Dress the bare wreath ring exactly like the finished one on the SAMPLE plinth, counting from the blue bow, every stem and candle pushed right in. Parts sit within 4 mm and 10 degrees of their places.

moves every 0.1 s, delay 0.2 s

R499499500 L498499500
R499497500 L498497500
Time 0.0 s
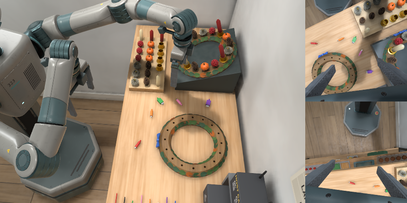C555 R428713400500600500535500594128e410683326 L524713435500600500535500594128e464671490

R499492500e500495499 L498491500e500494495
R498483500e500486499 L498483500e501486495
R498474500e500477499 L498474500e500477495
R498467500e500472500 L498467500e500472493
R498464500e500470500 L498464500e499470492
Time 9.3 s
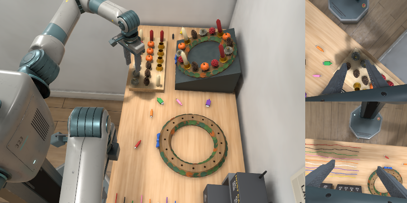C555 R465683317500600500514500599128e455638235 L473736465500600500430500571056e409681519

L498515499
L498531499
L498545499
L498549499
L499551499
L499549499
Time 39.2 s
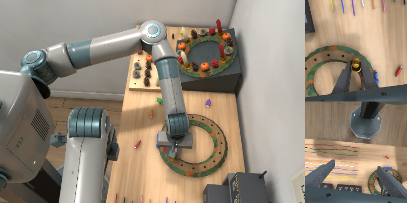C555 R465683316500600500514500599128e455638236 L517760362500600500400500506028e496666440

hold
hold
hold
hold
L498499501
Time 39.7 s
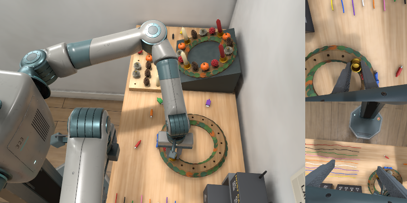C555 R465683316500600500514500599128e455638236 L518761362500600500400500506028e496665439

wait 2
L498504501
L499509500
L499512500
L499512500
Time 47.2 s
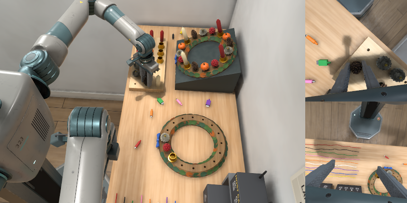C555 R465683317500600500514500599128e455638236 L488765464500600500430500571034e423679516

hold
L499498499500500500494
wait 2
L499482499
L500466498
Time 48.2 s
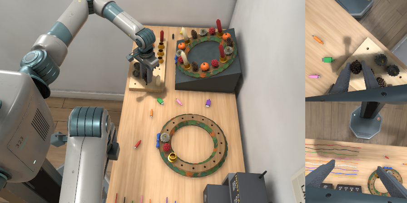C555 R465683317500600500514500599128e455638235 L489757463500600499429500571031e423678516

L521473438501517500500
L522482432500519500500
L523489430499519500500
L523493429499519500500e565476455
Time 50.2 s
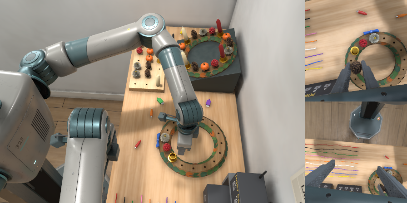C555 R465683316500600500514500599128e455638236 L525741361499600500514500599031e495658439

L501501496
hold
hold
hold
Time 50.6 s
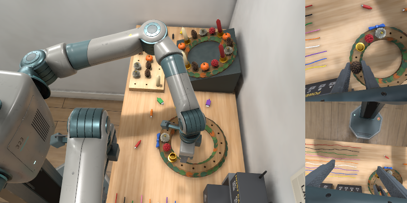C555 R465683316500600500514500599128e455638236 L527743354500600500516500599031e497660432

hold
L499500501
L499500502
hold
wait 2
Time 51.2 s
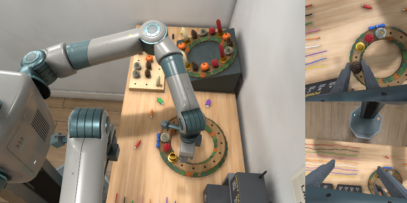C555 R465683316500600500514500599128e455638236 L527744354500600500516500599031e497660432

hold
L499510500
L499522500
L499532500
L499535500e504520494
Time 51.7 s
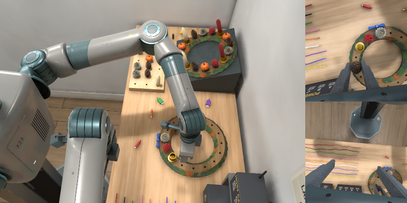C555 R465683316500600500514500599128e455638236 L527745354500600500516500599031e497660433

L499532500e503517495
L499527500
L499521500
L499516500
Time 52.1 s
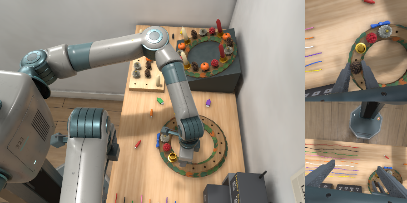C555 R465683316500600500514500599128e455638236 L527756354500600500516500599031e498666431

hold
L499505501
hold
hold
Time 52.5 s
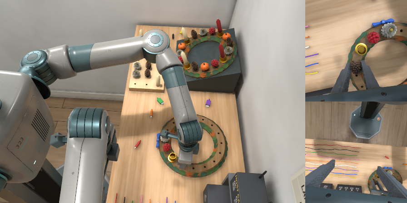C555 R465683316500600500514500599128e455638236 L527761354500600500516500599031e498669431

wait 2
L499504500
L499509500
L498512500
L499512500
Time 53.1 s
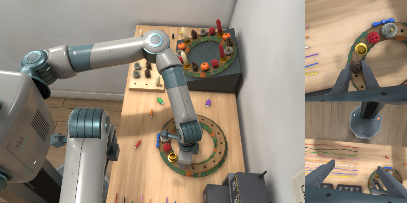C555 R465683316500600500514500599128e455638236 L527762354500600500516500599031e498670431

hold
hold
hold
hold
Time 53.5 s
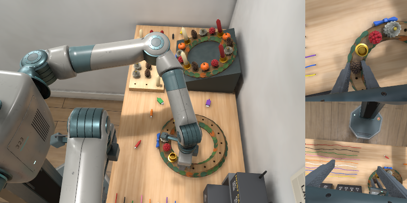C555 R465683316500600500514500599128e455638236 L527765354500600500516500599031e498672430

hold
L499501501500500500520
L499499501
hold
L499496501
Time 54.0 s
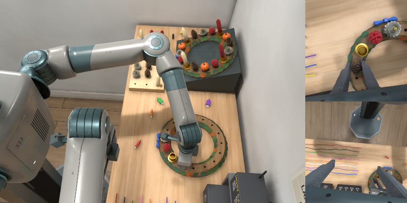C555 R465683316500600500514500599128e455638236 L527765354500600500516500599033e498672430

L498488500
L498477500
L499459501
L498445505
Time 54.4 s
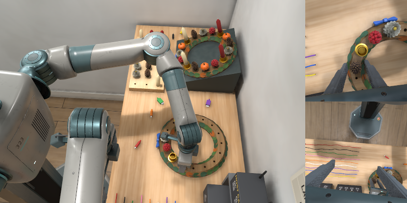C555 R465683316500600500514500599128e455638236 L527765354500600500516500599051e498672431

L495442520500496500500e491466521
L489451538500492500500
L486466555500489500500
L483479565500488500500
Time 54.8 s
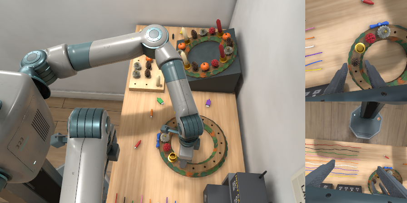C555 R465683316500600500514500599128e455638236 L527753355500600500516500599051e497664434

L483489571500488501500
L482495572501488501500e472498564
L482498572501487501500e470501561
L481499572501487501500e466501560
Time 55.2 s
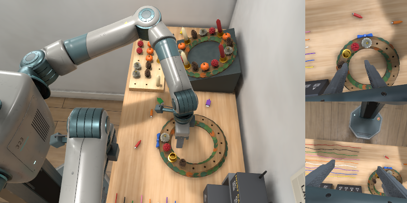C555 R465683316500600500514500599128e455638236 L523742374501600499503501600051e490658452

L481499572500487500500e463503558
L481499572500487500500
L481500572500488500500
L482499572501488501500
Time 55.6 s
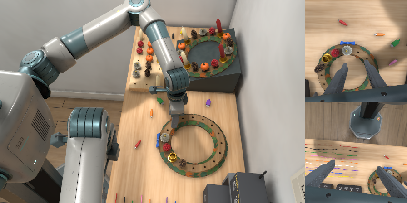C555 R465683316500600500514500599128e455638236 L517741397500600499489501599051e480658472

L482500572501487501500
L482499571501487501500e452512545
L482499571501487500500e449512543
L481499571501487500500e448512539
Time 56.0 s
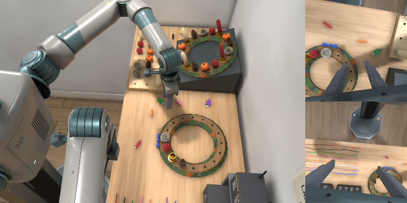C555 R465683317500600500514500599128e455638236 L512741420500600499476501597051e465661491

L481499571501488500500
L481499571501487501500
L482499571500487501500
L482499571501487500500
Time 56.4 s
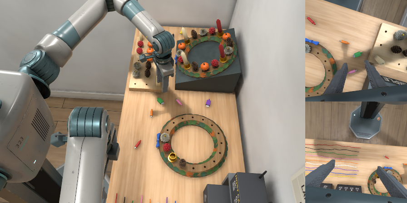C555 R465683317500600500514500599128e455638236 L507741443500600500462501593051e448665504

L481499571501488500500
L481499571501488500500
L481499571501487500500
L482499572501487500500
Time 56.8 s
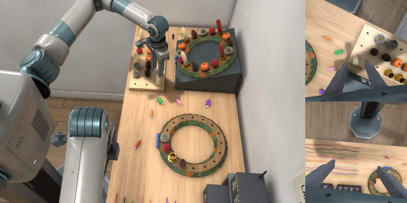C555 R465683317500600500514500599128e455638235 L501741466500600499450501587051e430672513

L482500572501487500500
L482501569501488500500
L484505559501491500500
L487509545
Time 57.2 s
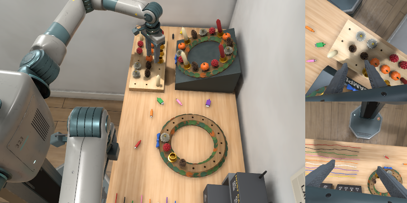C555 R465683317500600500514500599128e455638235 L496741488500600499438501579051e416679518

L492508527
hold
hold
hold
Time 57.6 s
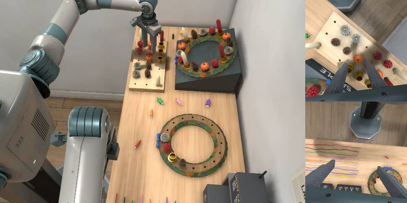C555 R465683317500600500514500599128e455638235 L492743504500600499433501574051e408682519

hold
hold
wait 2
L499498498
hold
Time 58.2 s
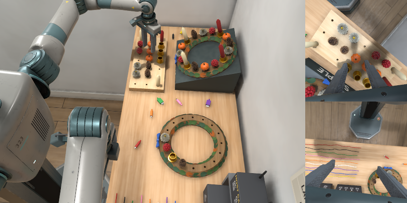C555 R465683317500600500514500599128e455638235 L492744506500600500432500574051e407682519

hold
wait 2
L498514499
L498530499
L498543499
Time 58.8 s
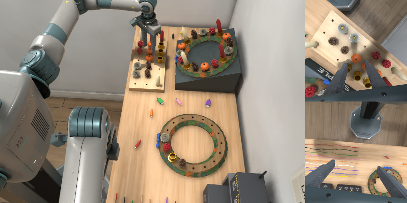C555 R465683317500600500514500599128e455638235 L492744506500600500432500574051e408682519

L499546499
L499540499500500500500
L499532499
L498521499
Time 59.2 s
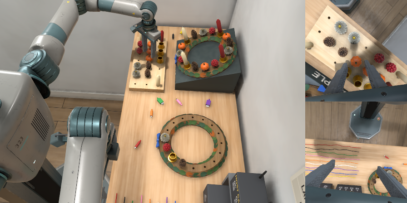C555 R465683317500600500514500599128e455638235 L492755506500600500432500574051e408682519

L499513499
hold
L499502500
hold
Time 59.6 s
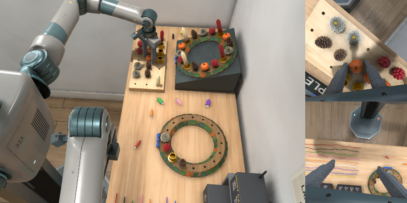C555 R465683317500600500514500599128e455638235 L492764506500600500432500574051e409682519

hold
hold
L499499499500500500494
hold
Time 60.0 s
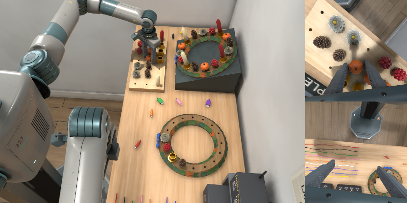C555 R465683317500600500514500599128e455638235 L492765506500600500432500574051e409682519

L499499499500500500494
hold
L499498499500500500494
hold
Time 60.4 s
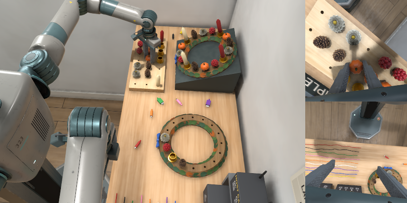C555 R465683317500600500514500599128e455638235 L492765506500600500432500574039e409682519

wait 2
L499482499500500499494
L499465498
L501448490
L504440480
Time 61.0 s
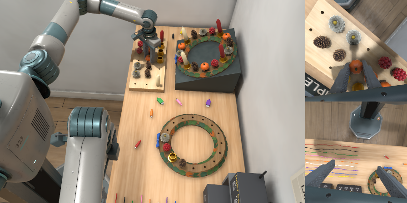C555 R465683317500600500514500599128e455638235 L492765506500600500432500574037e409682519

L509444464500502501500
L514453450500504501500
L518466439500506501500
L519476433500506501500
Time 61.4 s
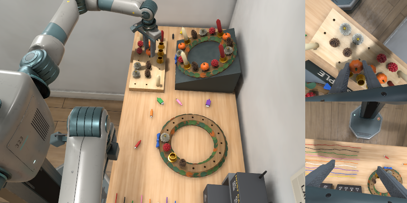C555 R465683317500600500514500599128e455638235 L493748501501600500433501574037e409681519

L520484429500506500500
L520489428500506500500e549482484
L520493427499507500500e552482481
L520495427499507500500e554480477
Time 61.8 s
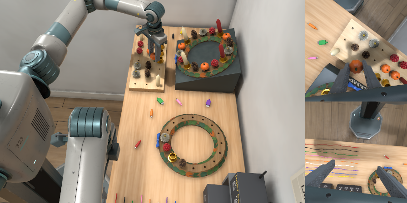C555 R465683317500600500514500599128e455638235 L499739484500600500437500577037e422677516

L521497427499506500500
L521498427500506500500
L521498426500506499500
L520499426499507499500
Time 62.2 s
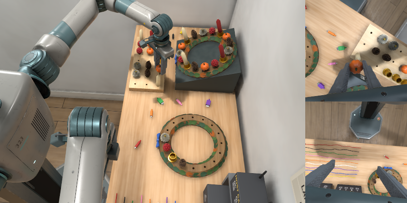C555 R465683317500600500514500599128e455638236 L506738459500600500443500582037e439671510

L520499426499507499500e555487459
L520499427499507500500e555487454
L521499427499506500500e554488450
L521499427499506500500e552491447
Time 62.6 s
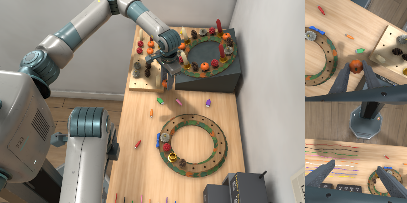C555 R465683317500600500514500599128e455638236 L513737436500600500449500586037e456667499

L521499427499506499500e549491444
L520499427500506499500e546493442
L520499427500506499500
L520498426500507499500
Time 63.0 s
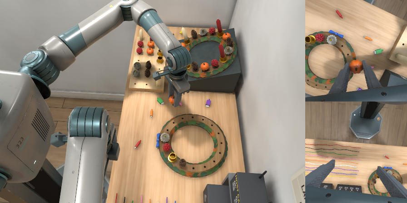C555 R465683317500600500514500599128e455638236 L519737416499600500454500589037e473663483

L521498426499507499500
L521498426499507499500
L521499427499506499500
L521500428500506499500e527501428
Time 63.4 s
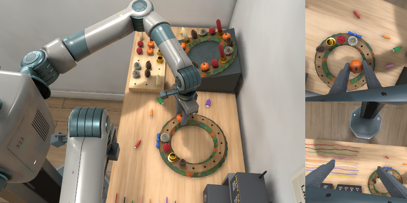C555 R465683316500600500514500599128e455638236 L527737390500600501461499592037e486661463

L521502428500506499500e523503427
L520506430500506499500e519506428
L516514443e514511440
L511519459499503499500
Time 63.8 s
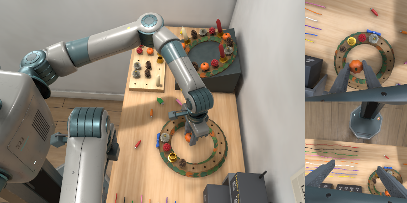C555 R465683316500600500514500599128e455638236 L533737370500600500467500594037e495662442

L506516478
hold
hold
L499500500
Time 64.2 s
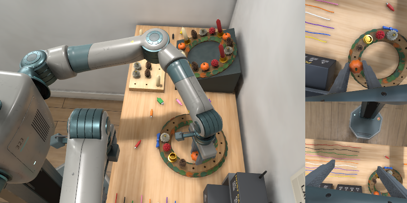C555 R465683316500600500514500599128e455638236 L539743351500600500472500596037e498665426

L499499500
hold
L499505500
L499517501
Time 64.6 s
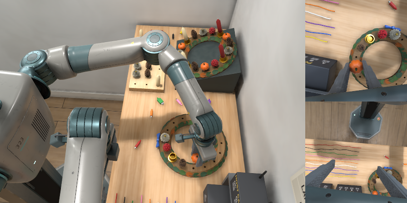C555 R465683316500600500514500599128e455638236 L539744351500600500472500596037e498665425

L498528501
L498535501
L499535501
L499531500
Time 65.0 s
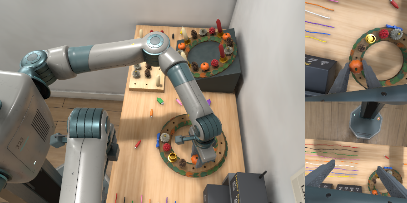C555 R465683316500600500514500599128e455638236 L539748350500600500472500596037e499668425

L499525500
L499519500
L498513500
hold
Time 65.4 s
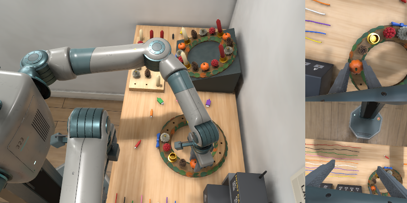C555 R465683316500600500514500599128e455638236 L539758351500600500472500596037e499674425

hold
hold
L499507500
L499512500
